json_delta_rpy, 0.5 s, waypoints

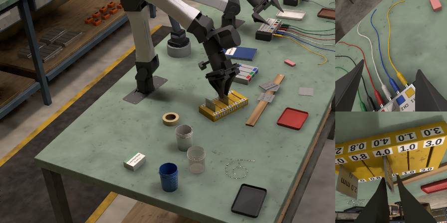R 373 -250 56, 51 -16 -85, 29 96 0, 17. L 285 299 106, 84 -9 -54, -44 -69 -57, 75. Camera 1141 -1483 1016, -52 63 -58, 80 60 -7

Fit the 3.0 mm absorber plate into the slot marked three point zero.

{"right": {"position": {"x": 7.1, "y": -1.6, "z": -11.2}, "rotation": {"roll": 0.2, "pitch": -0.2, "yaw": 0.0}, "grip": 0.19}}
